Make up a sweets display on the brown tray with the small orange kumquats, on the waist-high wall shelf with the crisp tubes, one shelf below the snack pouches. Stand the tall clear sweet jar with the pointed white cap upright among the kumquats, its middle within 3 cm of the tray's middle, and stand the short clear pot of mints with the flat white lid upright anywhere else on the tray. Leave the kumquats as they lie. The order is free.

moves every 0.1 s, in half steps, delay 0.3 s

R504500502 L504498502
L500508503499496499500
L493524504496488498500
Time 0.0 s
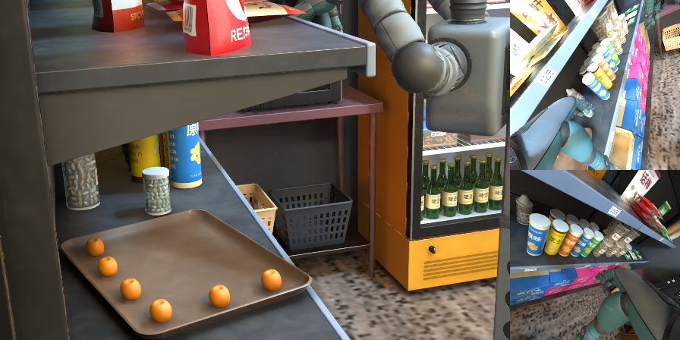C518 R530559688500600500414500550096t515488623i521606624m504606625r487607622l472604602e592522730 L520562614500600500586500449096t515512623i521394624m504394625r487393622l472396602e561556554

L486542505493478498500
L480558508492470497500
L476566512492468494500
L471568516493466496500
L468570519497466497500
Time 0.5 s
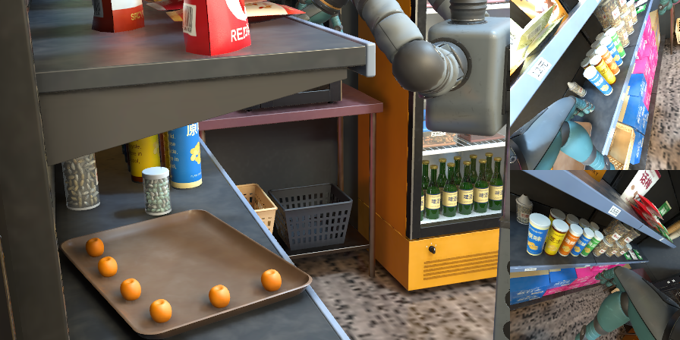C518 R530560688500600500414500550096t515488623i521606624m504606625r487607622l472604602e592522730 L517569614502600496592496460096t515512623i521394624m504394625r487393622l472396602e562555555

L465570522500468497500
L461568531507470499500e438528525
L456562541516472502500
R503498500 L459548544524480505500e466526516
L465526544529490508500e471560508
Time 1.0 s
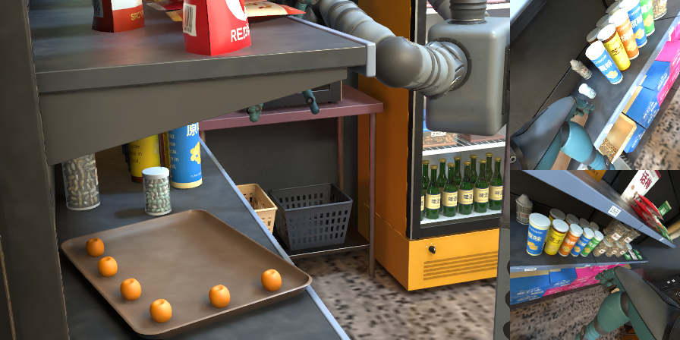C518 R530560688500600500414500550096t515488623i521606624m504606625r487607622l472604602e592522730 L507590621509600496599491494096t515512623i521394624m504394625r487393622l472396602e550556559

L470508539531498512500e469608510
L477502525528502512500e478636518
L478500521528502512500e491622522
L472506505529498511500
L463504493531496512500
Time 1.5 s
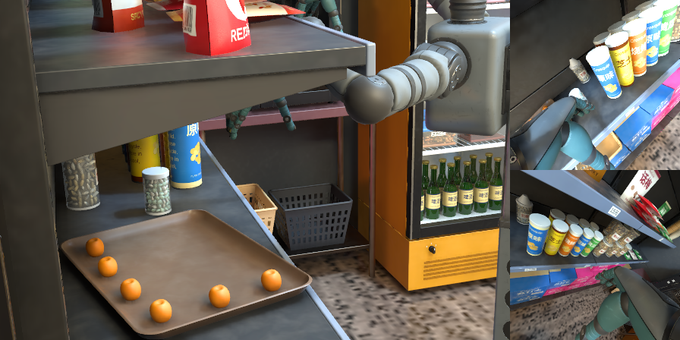C518 R530559688500600500414500550096t515488623i521606624m504606625r487607622l472604602e592522730 L497597632502598520600498501096t515512623i521394624m504394625r487393622l472396602e543569562

L457508477532492511500
L452510466532488511500
L449512455529484511500
L447514446529482511500
L445516439528480509500
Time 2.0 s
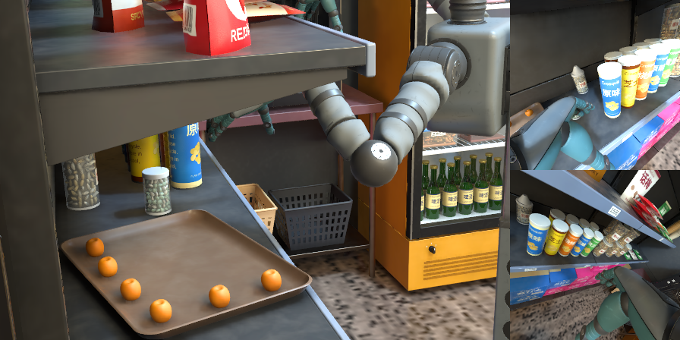C518 R530559688500600500414500550096t515488623i521606624m504606625r487607622l472604602e592522730 L486599631491588547600507506096t515512623i521394624m504394625r487393622l472396602e546599568

L444518432528480509500
L444518426527478508500
L444518423525478506500
L447516426522478506500
L454514433521480505500
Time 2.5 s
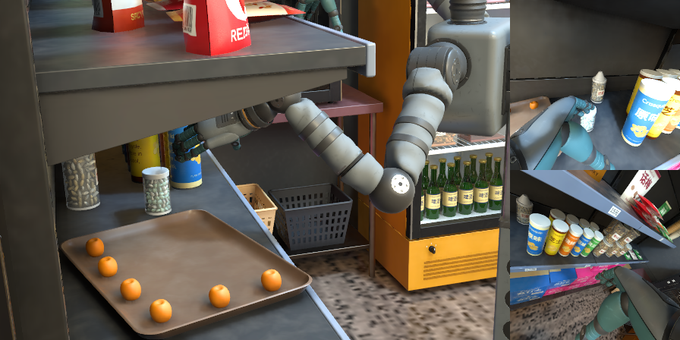C518 R530559688500600500414500550096t515488623i521606624m504606625r487607622l472604602e592522730 L467603612472568568595510529096t515512623i521394624m504394625r487393622l472396602e556615575

L468510451515484505500
L480506467508488503500
L491500484504494502500
L499498496
hold
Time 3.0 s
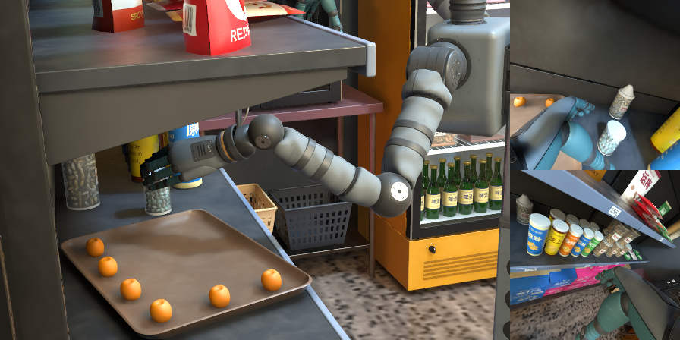C518 R530559688500600500414500550096t515488623i521606624m504606625r487607622l472604602e592522730 L455607597459555573589508544096t515512623i521394624m504394625r487393622l472396602e555617578

hold
hold
hold
L506496503
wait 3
L497510517t500495501i500505501m500505500r500505500l500503502
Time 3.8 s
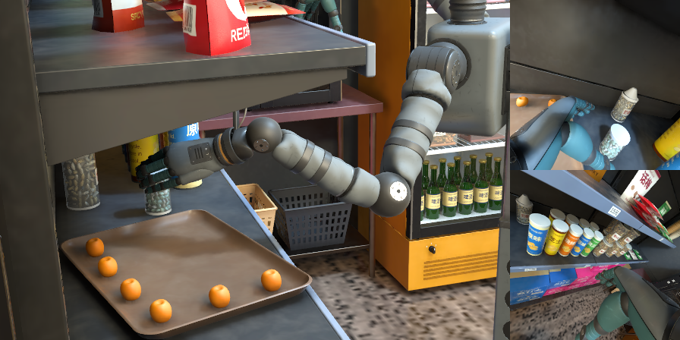C518 R530559688500600500414500550096t515488623i521606624m504606625r487607622l472604602e592522730 L454606596458554573589508546096t515512623i521394624m504394625r487393622l472396602e554617578

L485522533t500490501i500510501m500511500r500511500l500508504
L474532549t500489501i500512501m500512500r500512500l500509504
L471536557t500488500i500512500m500512500r500512500l501508504
L474534554500500500500t500496500i500501500m500501500r500506500
L479528545t500490500i500504500m500502500r500505500l500505502
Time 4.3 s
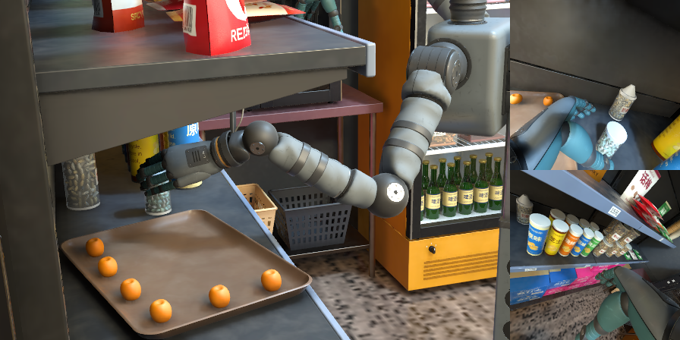C518 R530559688500600500414500550096t515488623i521606624m504606625r487607622l472604602e592522730 L452610601458554573589508546087t515505624i521403626m504402625r488401622l472401605e554618580

L486522532t500497500m500503500l500503501
L492514521t500492500i500504500m500503500
L497504511t500502500i500501500
Lt500502500m500502500l500501500
hold
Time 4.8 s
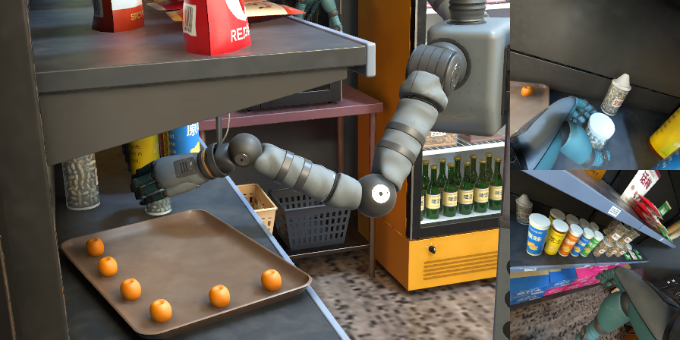C518 R530559688500600500414500550096t515488623i521606624m504606625r487607622l472604602e592522730 L445619613458554573589507545067t515493624i521411626m504410625r488411622l472409609e550621588

Ll500499500
Ll500499500
hold
Lt502485500i500509500m500507500
Lt502483500i501508500m499505501
Lt502484500i501507500m499505501
Lt501491500i501505501m500505501
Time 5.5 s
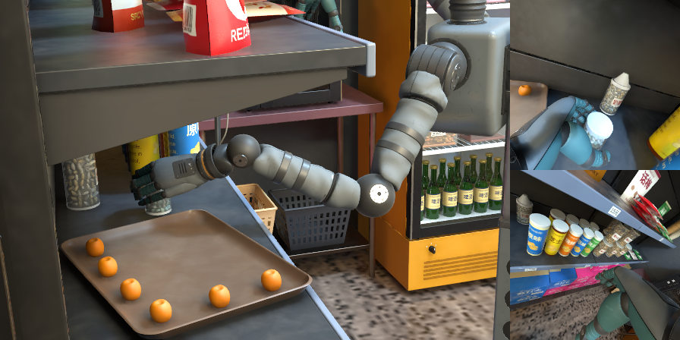C518 R530559688500600500414500550096t515488623i521606624m504606625r487607622l472604602e592522730 L445619614458554573589507546067t515494624i521412626m504412625r488411622l472409609e549621588

Lt502486499m500506501
Lt502485498m500506500
Lt501484498i500507500m500507499
hold
Lt499486498
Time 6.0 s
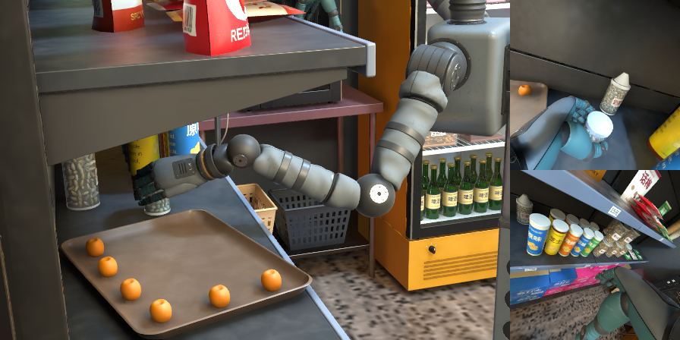C518 R530559688500600500414500550096t515488623i521606624m504606625r487607622l472604602e592522730 L445619614458554573589507546045t518479625i522418627m503419627r488411622l472409609e549621588

Lt498488498
hold
hold
L504480499
L504462496
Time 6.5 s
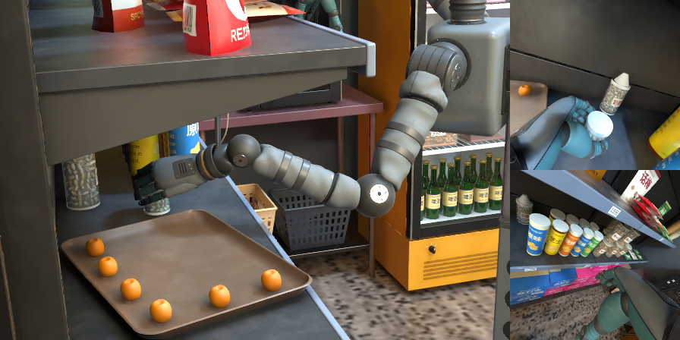C518 R530559688500600500414500550096t515488623i521606624m504606625r487607622l472604602e592522730 L445619614458554573589507546045t517478626i522418627m503419627r488411622l472409609e549621588

L509450489
L512452486
L510470490
hold
hold
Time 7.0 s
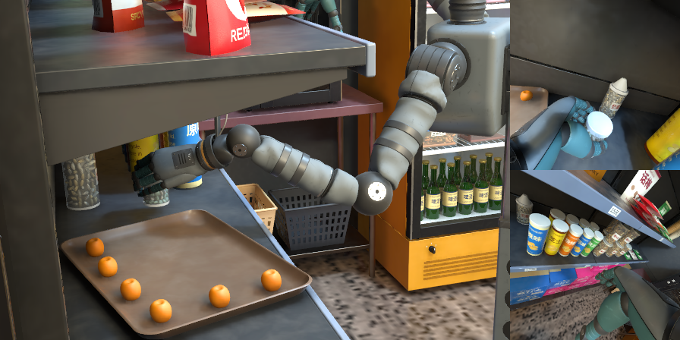C518 R530559688500600500414500550096t515488623i521606624m504606625r487607622l472604602e592522730 L445611612458554573589507546045t516478626i522418627m503419627r488411622l472409609e547618586

hold
L513498479501494499500
L527498456501486499500
L542498433500478500500
L549498418500474500500
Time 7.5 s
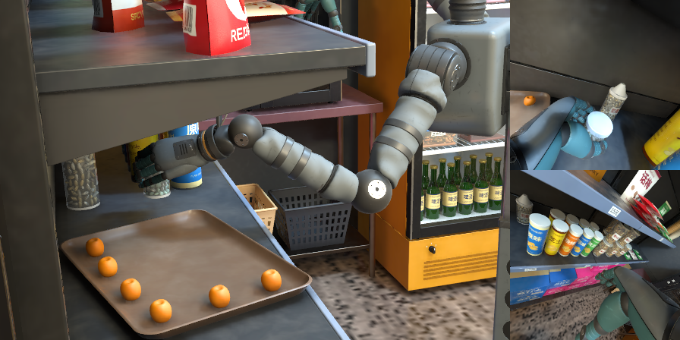C518 R530559688500600500414500550096t515488623i521606624m504606625r487607622l472604602e592522730 L447609609457554572588507547045t516478626i522418627m503419627r488411622l472409609e548618585

L551498411500472500500
L551500411500472500500
L548502417499474501500
L545504422500476500500
L539510433500478500500
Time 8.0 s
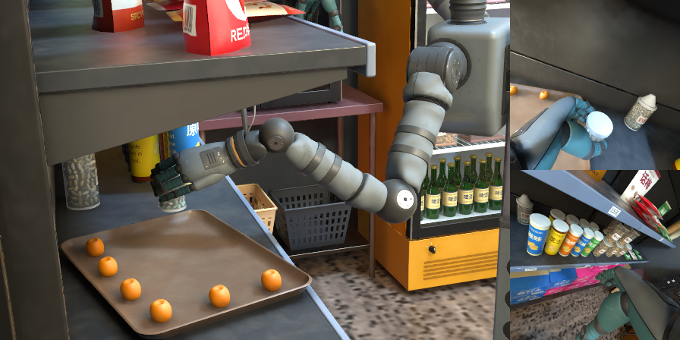C518 R530559688500600500413500550096t515488623i521606624m504606625r487607622l472604602e592522730 L457609589443554561576506565045t516478626i522418627m503419627r488411622l472409609e558622582

L533518444500482500500
L525526460500488500500
L516528474500492500500e521506505
L509526489e515504505
L504518499e507504504
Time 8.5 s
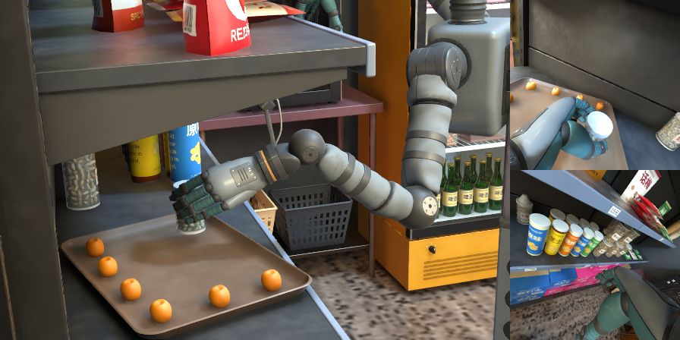C518 R530559688500600500414500550096t515488623i521606624m504606625r487607622l472604602e592522730 L467613569431554548560507579045t516478626i522418627m503419627r488411622l472409609e569626583

L504510502
L503502500
hold
hold
L501502501500502500500t499496499i500505500m500505499
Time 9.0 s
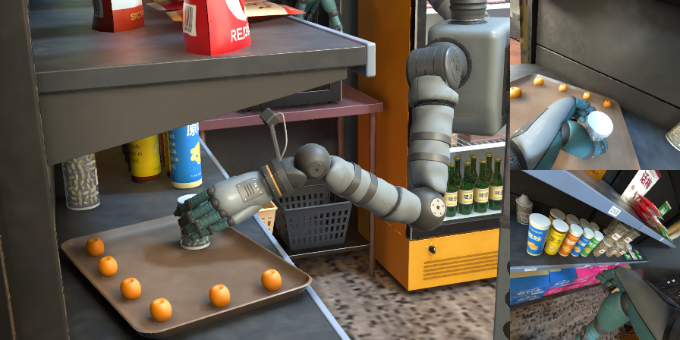C518 R530559688500600500414500550096t515488623i521606624m504606625r487607622l472604602e592522730 L468618567430554547559507581045t517479626i523418627m503419627r488411622l472409609e572627584

L501500501500506500500t500499500i500502500m500502500
L503500500t500501500i500499500m500499500r500499500
Li500498500m500498500r500498500l500498500
Lt499501500i500497500m500497500r500497500l500497499
Lt499502500i500497500m500497500r500497500
Lt499506499i500493500m500495499r500495500l500495498
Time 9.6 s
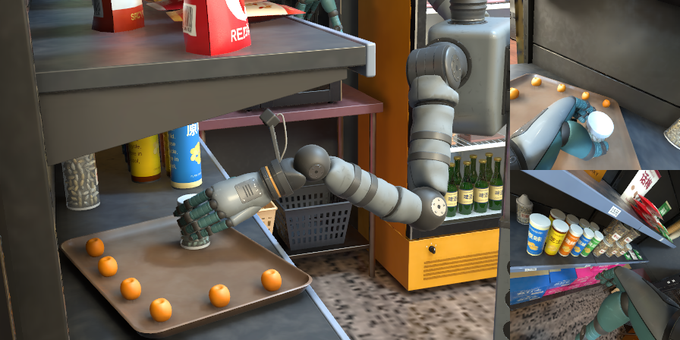C518 R530559688500600500414500550096t515488623i521606624m504606625r487607622l472604602e592522730 L468618567431554549561507579048t517481626i523417627m503418627r488411622l472409608e572626583

Lt499515499i499486500m500492499r500490500l500492496
Lt499518499i499485499m500489499r500487500l500492496
Lt499519499i499487497m501486499r500489500l500493496
Lt499515499m501487499l499493497
Lm500493500l499494497
L504498499m500498499
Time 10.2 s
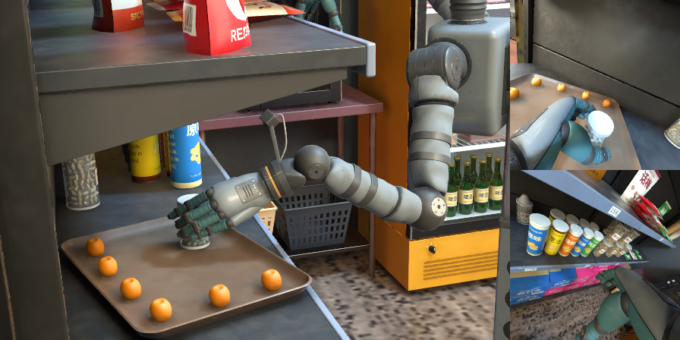C518 R530559688500600500414500550096t515488623i521606624m504606625r487607622l472604602e592522730 L468618567431554549561507579074t516494625i522402627m503408626r487399622l473403606e572626583

L514494492i499499500
L529486484
L549476470
L558466462l500501501
L523454481r500502500l500502501
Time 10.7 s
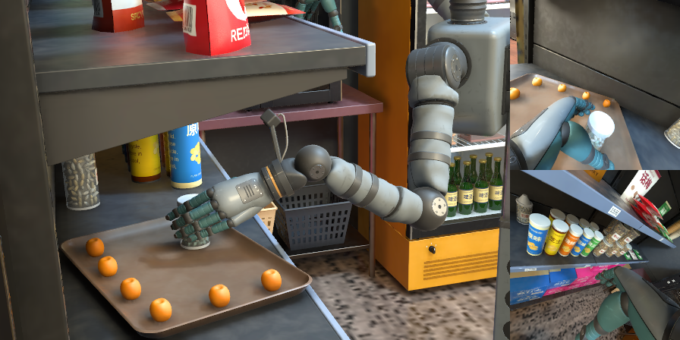C518 R530559688500600500414500550096t515488623i521606624m504606625r487607622l472604602e592522730 L469617566431554549561507579096t515509624i521395624m504397625r487393622l472396602e572626582

L476444506i501500500r500503500l500502501
L437452532500498503500i500501500r500503500
L419464548i500502500
L415470558501496501500
L417474561
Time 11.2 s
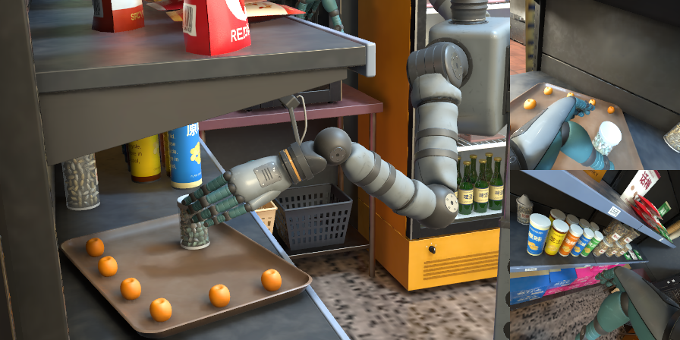C518 R531559688500600500414500550096t515488623i521606624m504606625r487607622l472604602e592522730 L474607561431554549561507579096t515509624i521396625m504397625r488395622l472398603e574623577

L420480567500498503500e433476511
L426484573500498503500
L430488580500496503500
L434492584
L439496590503498503500
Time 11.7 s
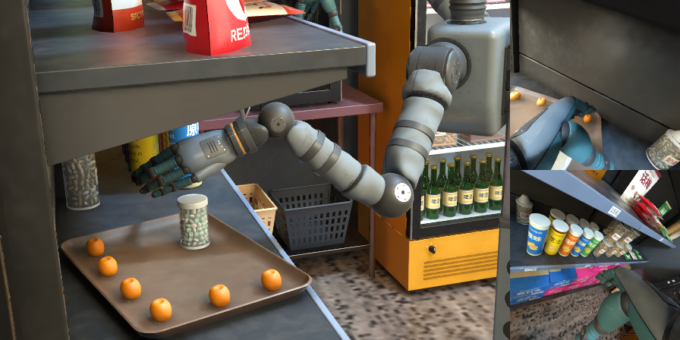C518 R530559688500600500414500550096t515488623i521606624m504606625r487607622l472604602e592522730 L451600577429553547559507580094t515509624i521402627m504397625r488396622l472398603e554617578

L443498592503496503500
L451498588
L459500579500498503500
L473502561
L482500542
